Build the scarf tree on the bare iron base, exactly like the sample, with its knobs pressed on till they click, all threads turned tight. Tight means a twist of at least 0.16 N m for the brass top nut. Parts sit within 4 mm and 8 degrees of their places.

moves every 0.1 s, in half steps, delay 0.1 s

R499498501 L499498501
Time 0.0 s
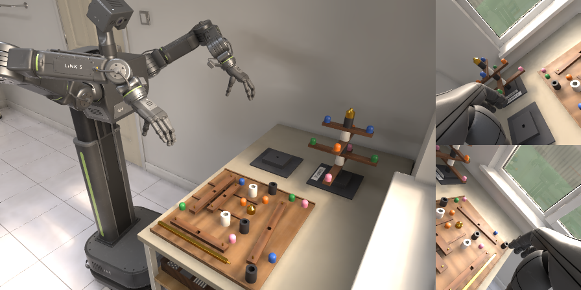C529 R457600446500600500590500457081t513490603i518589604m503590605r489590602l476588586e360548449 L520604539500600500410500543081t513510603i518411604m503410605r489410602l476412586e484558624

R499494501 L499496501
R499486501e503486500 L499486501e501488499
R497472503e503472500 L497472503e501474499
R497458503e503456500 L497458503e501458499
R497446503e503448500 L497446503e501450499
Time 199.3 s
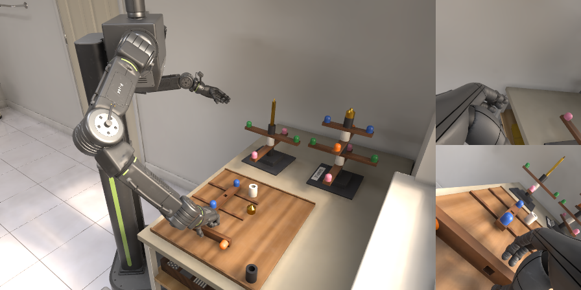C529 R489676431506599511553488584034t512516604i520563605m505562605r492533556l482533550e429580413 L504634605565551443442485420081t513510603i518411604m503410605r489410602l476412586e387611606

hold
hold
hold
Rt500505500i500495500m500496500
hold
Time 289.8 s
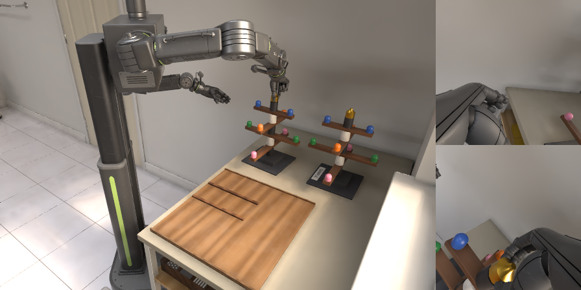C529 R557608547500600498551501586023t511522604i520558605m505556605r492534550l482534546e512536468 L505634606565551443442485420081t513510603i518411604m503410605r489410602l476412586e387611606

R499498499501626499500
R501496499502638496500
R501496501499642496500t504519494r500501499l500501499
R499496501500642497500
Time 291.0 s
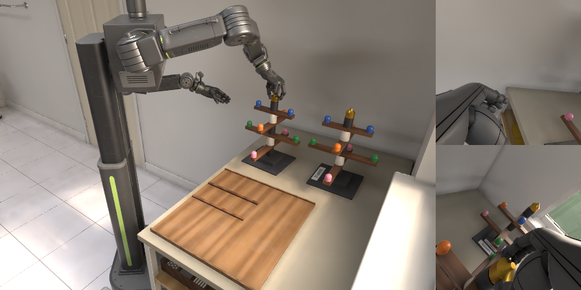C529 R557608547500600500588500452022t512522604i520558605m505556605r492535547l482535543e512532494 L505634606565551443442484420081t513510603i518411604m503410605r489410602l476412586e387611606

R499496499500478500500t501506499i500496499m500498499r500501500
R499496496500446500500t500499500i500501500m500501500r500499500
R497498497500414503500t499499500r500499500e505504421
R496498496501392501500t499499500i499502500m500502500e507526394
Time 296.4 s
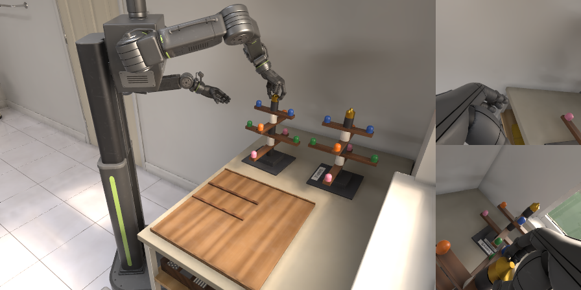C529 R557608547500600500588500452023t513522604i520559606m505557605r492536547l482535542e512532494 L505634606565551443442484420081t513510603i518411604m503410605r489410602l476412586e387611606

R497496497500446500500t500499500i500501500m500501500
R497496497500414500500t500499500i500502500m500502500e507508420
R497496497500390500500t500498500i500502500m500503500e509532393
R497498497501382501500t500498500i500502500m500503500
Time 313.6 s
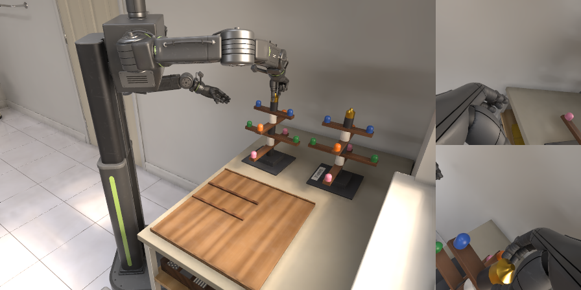C529 R557608547500600498536502593034t513516605i520563606m505562605r492535552l482533547e512543465 L504634606565551443442484420081t513510603i518411604m503410605r489410602l476412586e387611606

R497500500503378500500e511564567
R496500501504376502500
R494498503504394502500
R494498503503432500500e505510578
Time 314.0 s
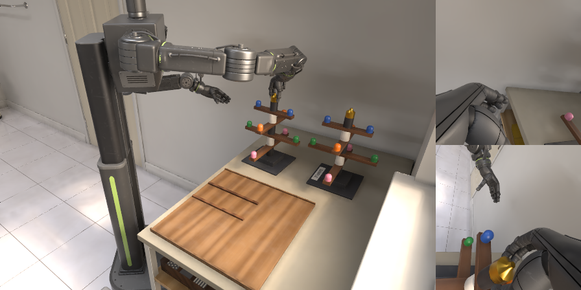C529 R557608547500600500460500592034t513516605i520563606m505562605r492534555l482533550e514556478 L505634606565551443442484420081t513510603i518411604m503410605r489410602l476412586e387611606

hold
R496498496499490499500
hold
hold
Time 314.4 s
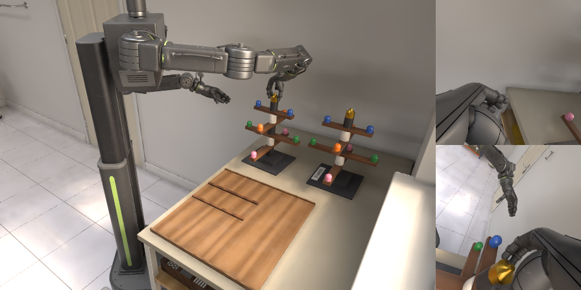C529 R557608547500600500448500585034t513516605i520563606m505562605r492534555l482533550e514556483 L504634606565551443442484420081t513510603i518411604m503410605r489410602l476412586e387610606

Rt500502500i500496500m500498500
R500500500500502500500t500505500i500493500m500495500
R500500500500504500500t500505500
Rt500505500i500493499m500495500
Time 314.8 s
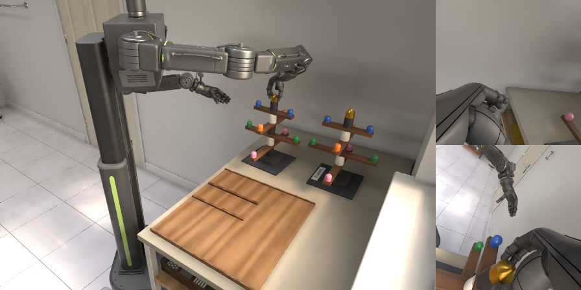C529 R557608547500600500449500586028t513518605i520559606m505559605r492534555l482533550e514556483 L505634606565551443442484420081t513510603i518411604m503410605r489410602l476412586e387610606

Rt500506499m500498499
Rt502519495i499489497m500492497r500500499l500501499
Rt503532488i498484495m500487494r500500497l500500498
Rt504535485i497482494m500484493
Rt504534485i497481493m500482493l500500498
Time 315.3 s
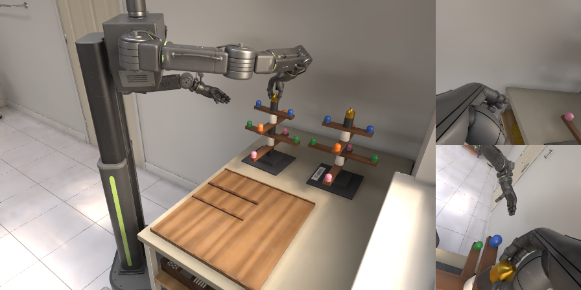C529 R557608547500600500449500586023t513521604i521556606m505558605r492534554l482533549e514556483 L505634606565551443442484420081t513510603i518411604m503410605r489410602l476412586e387610606

Ri496481493r500500498l501500498
Rl502498501
hold
Rm498482492
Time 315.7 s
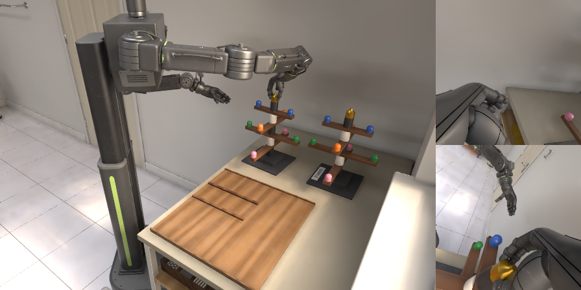C529 R557608547499600500449500586022t513522604i521556605m506558605r492533551l483532547e514556483 L505634606565551443442484420081t513510603i518411604m503410605r489410602l476412586e387610606

Rl502498503
hold
hold
hold
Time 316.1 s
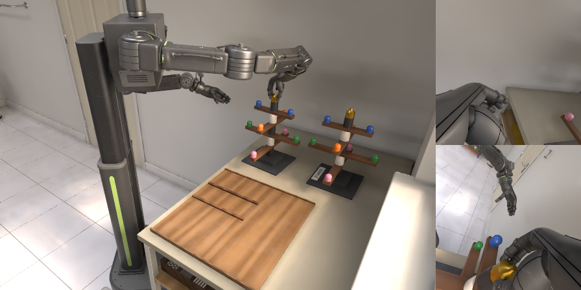C529 R557608547499600500449500586022t513522604i520556605m505558605r492534551l485529550e514556483 L505634606565551443442484420081t513510603i518411604m503410605r489410602l476412586e387610606

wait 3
R497498497499538499500
R497498497499574499500e494482415
R497498497500602497500
R496498496501610499500e487448413
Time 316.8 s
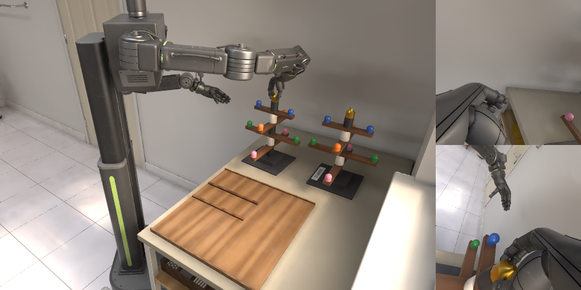C529 R557608548500600499465501594022t513522604i520556605m505557605r492534551l485529550e514556477 L505634606565551443442484420081t513510603i518411604m503410605r489410602l476412586e387611606

R496496496503602500500
R496498498503588500500
R496498501503578500500e492418494
R496498501501576499500
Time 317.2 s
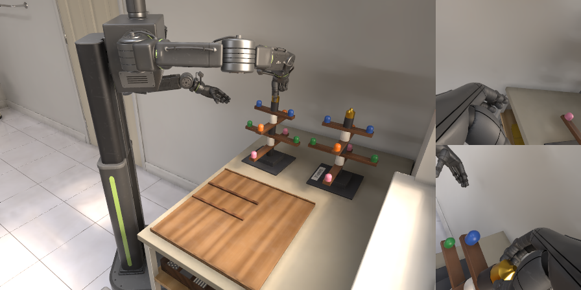C529 R557608547500600499524500597022t513522604i520556605m505557605r492534551l485529550e513546465 L505634606565551443442485420081t513510603i518411604m503410605r489410602l476412586e387611606

R496496498500574500500e492414529
R496496498500574500500e495446527
R497496497500576500500
R499496499501576499500
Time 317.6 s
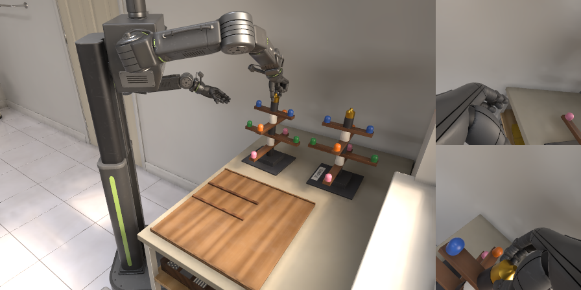C529 R557608547500600499567500575022t512522604i520555605m505558605r492534551l485529550e511532469 L504634606565551443442484420081t513510603i518411604m503410605r489410602l476412586e387611606

R500496497501576499500
R499496499501574499500
R499496499501560499500e503496533
R499496499500544500500
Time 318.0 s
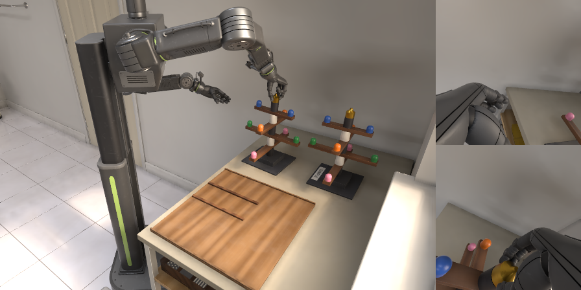C529 R557608547500600500590500544022t506522604i520554605m506558605r492534551l485529550e512532473 L505634606565551443442484420081t513510603i518411604m503410605r489410602l476412586e387611606

R499496499500532500500
R497498497500494500500
hold
hold
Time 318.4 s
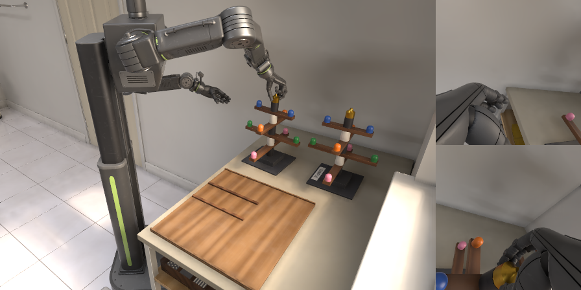C529 R557609548501600500596499527021t503522603i520552605m506558605r492534551l485529550e512531476 L505634606565551443442484420081t513510603i518411604m503410605r489410602l476412586e387611606

hold
hold
hold
R497498497500502500500t509514498i499496499m499495499r499500504l498504499
R497498497500504500500t511533488i498487495m499486494r499501502l498503499
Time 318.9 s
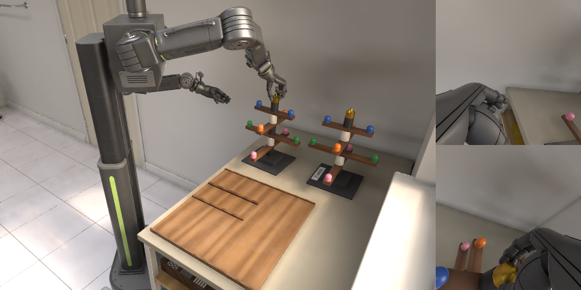C529 R557609547501600501594499534021t505522604i520553605m506558605r492534551l485529550e512532474 L505634606565551443442484420081t513510603i518411604m503410605r489410602l476412586e387611606

R497498497500506500500t514548472i496477489m499477488r500501499l499502498
R497498497500506500500t515551466i495474487m499473486l501500498
R499498499500510500500l501500498
R499496499500512500500t513543474i494477489m506477488r500500498l501500498
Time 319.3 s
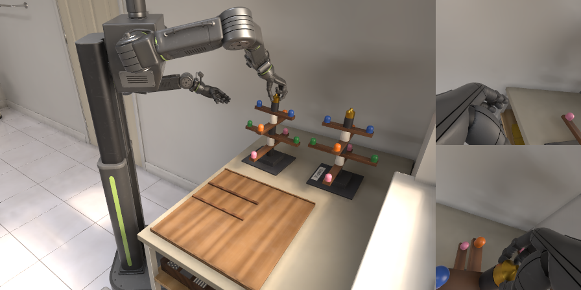C529 R557609547501600501595499532018t505525604i522552605m498558605r492534552l483532549e512532475 L505634606565551443442484420081t513510603i518411604m503410605r489410602l476412586e387611606

R497496500500518500500t511536482i494480492m504479491r499500498l500500498
R496496498500522500500i494480491l500500498
R496498498500524500500r500500498l500500498
R497498500500526500500t512539480i490480491m500478490r500501498
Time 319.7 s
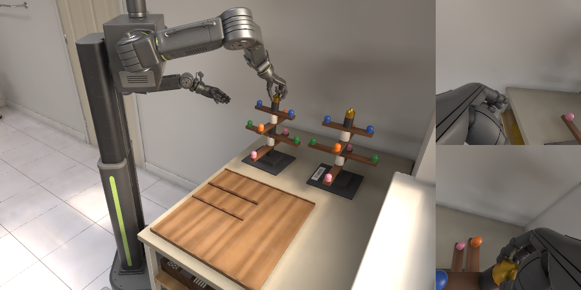C529 R557609547501600501598499521017t505525604i527550604m505559605r491534549l483532546e512532477 L505634606565551443442484420081t513510603i518411604m503410605r489410602l476412586e387611606

R497498500500526500500t513542475i489479489m499475488l500501498e505520511
R497496500499526501500t512537481i490481491m500478490
R497496497499526501500t515538480i492480490m502477489r500501499
R499496496499528501500t519541476i495478489m501473487l500501499
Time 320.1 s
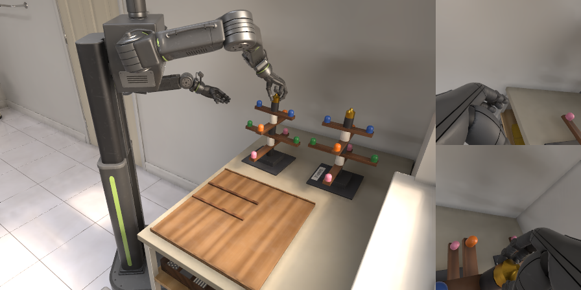C529 R557609548501600501600499508017t500526602i522551605m503560606r492535548l482533544e513534478 L505634606565551443442484420081t513510603i518411604m503410605r489410602l476412586e387611606

R497496494500528500500t524545471i497477488m495472486
R496496496500524500500t525547468i496477487m493473486
R496494496499516501500t527547468i497479489m495471485l500501500
R497494494499510501500i497481489m495471484
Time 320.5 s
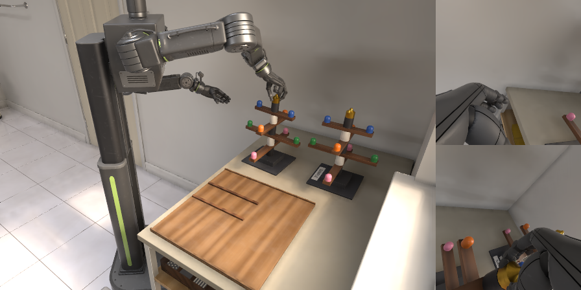C529 R557609548502600501600498493014t495526601i519547604m508560605r492536547l482534543e513535481 L505634606565551443442484420081t513510603i518411604m503410605r489410602l476412586e387611606

R497494494t529547467i497482490
hold
Rt530546467m494470484l500501499
hold
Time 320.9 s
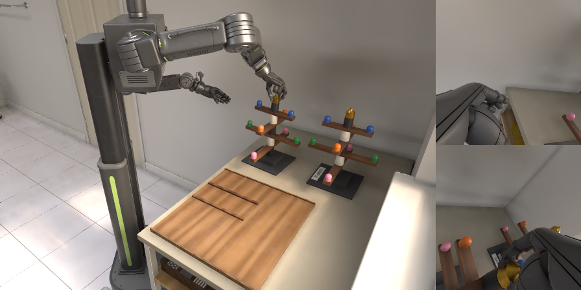C529 R557609548502600501599498489013t495527601i520545603m510560605r492536547l482534543e513536482 L505634606565551443442484420081t513510603i518411604m503410605r489410602l476412586e387611606

R499494496499498501500t519528490i497491496m496483494
R499494496499496501500t499500500i500501500m501499500l500499501
R499494496499492501500t499500499i500501500m502500500l500499501
R499494496499490501500t499500499i501502500m501501500
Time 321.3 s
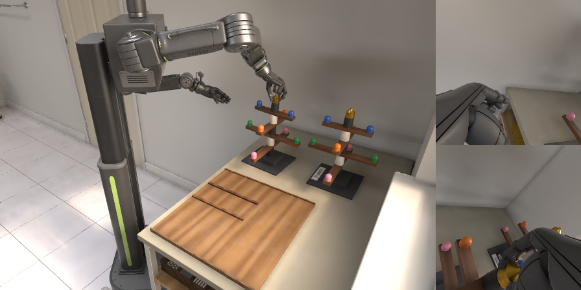C529 R557609548501600500600499491015t496525602i519546603m509560606r492536547l481535543e513535482 L505634606565551443442484420081t513510603i518411604m503410605r489410602l476412586e387611606

R499496496500488503500t500500499i500502500m500502500
R499496496500486503500t500500499i500503500m500503500
R499498496500468503500t508491502i501511501m499508500r500500502l501500501
R499498496499436501500t514487502i501518501m497510499r500499503l501498503e496494457
